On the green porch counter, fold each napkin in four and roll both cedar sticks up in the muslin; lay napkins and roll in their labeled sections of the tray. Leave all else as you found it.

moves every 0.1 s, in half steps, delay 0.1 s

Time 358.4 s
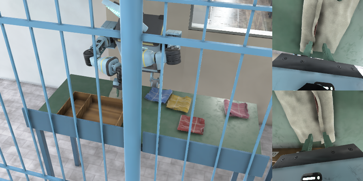C535 R474784638492600504598509484034e420736687 L479784669490599495402491516033e556714651

R498500500 L498498500
R498494500502502500500 L496494501498500500500
R496490501 L494490501
R494486501 L494486501500500498500
R492486501500500498500 L492486501499500496500
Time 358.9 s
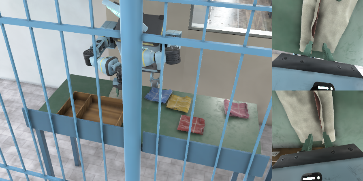C535 R473783638492600505598509484034e420736687 L478783669490599494402491516034e556713651

R490488502499500496500 L490488502
R488492502499500496500 L488492502500500498500
R488494502 L490494502499500496500
L494496501
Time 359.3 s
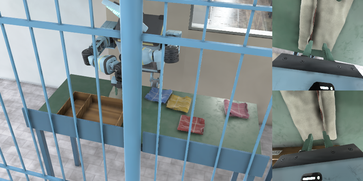C535 R471780638494600505598507484034e418735688 L476780669492600494401493516034e553711652

R498498500
hold
hold
R486500504499500496503 L486500502500500498503
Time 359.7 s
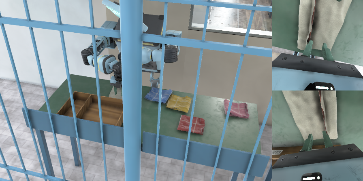C535 R470780639494600505598506484034e417735688 L475780669494600493401495516034e551711652

R475500506499500494500 L472500504499500496500
R464500506499500494500 L465502508499500494500
R462502506499500494500 L463502508499500494500
R460506506499500492500 L460504506499500494500
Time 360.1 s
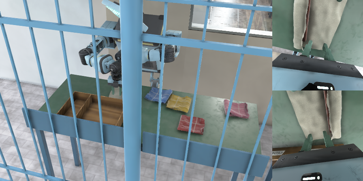C535 R466780639498600504599503484037e412736690 L470780670496600493401498516037e545711654

R463508508499500492500 L462508506499500494500
R466512505 L466514505499500494500
R472514504499500496500 L474516504499500496500
R486512502 L486510502
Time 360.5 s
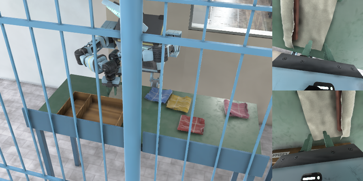C535 R458781641502600503599498484037e403738694 L462781671501600493401502516037e535713656

R496504501
L500500500
Le500492502
hold
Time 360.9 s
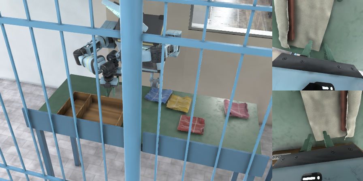C535 R456783641504600503599497484037e402740695 L460783671502600492401503516037e533714657

hold
R498510500500500500503 L500510500500500500503
R496520501 L500520500
R496526501 L498526500
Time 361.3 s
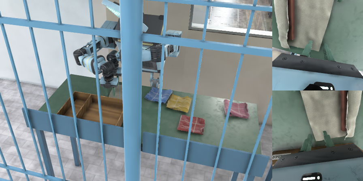C535 R456784641504600503599497484040e401740695 L460783671502600492401503516039e533713657

R498524500 L498522500
L500514500
R500504500
hold
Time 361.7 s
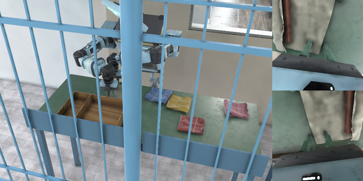C535 R455788641504600503599497484040e401742696 L460788671502600492401503516040e532716657

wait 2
R500502500 L500502500
R500504500 L500504500
R500506500 L500506500
R500506500 L500506500
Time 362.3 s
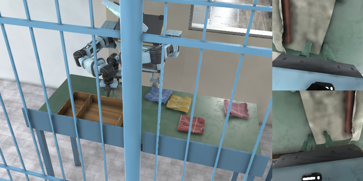C535 R456789641504600503599497484040e401743696 L460788671502600492401503516040e532716657

R500506500 L500504500
R500506500 L500504500
L500504500
R502506502502500500495 L502504500500500500495
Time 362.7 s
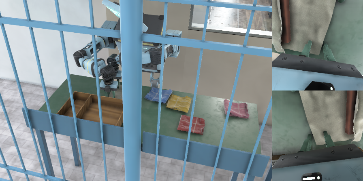C535 R455790641504600503599497484040e401743696 L460789671502600492401503516040e532717657

L504506499
R508506501500500500495 L506506499500500498494
R510504500 L508504497
R510504498500498498493 L508504497500502500494
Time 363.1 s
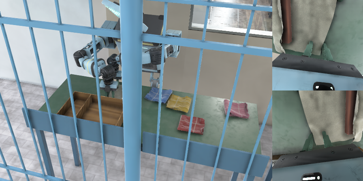C535 R455790641503600503599498483031e401743696 L461789671502600492401503516031e532717657

R506504499 L508504497
R506506499502500500497 L506504497500500500496
R506506499 L506504497
R508504499500500500495 L506504497500500498496
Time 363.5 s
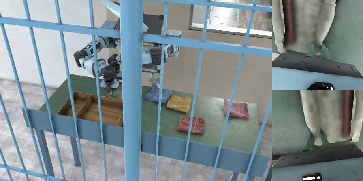C535 R457790641503600503599497484021e402743695 L462789671502600492401503516020e533717656

R506506499 L506504497
R504506499502500500497 L504504499500500500496
R506504499502500500500 L506504499
R506506499500500500494 L508504499500500500494
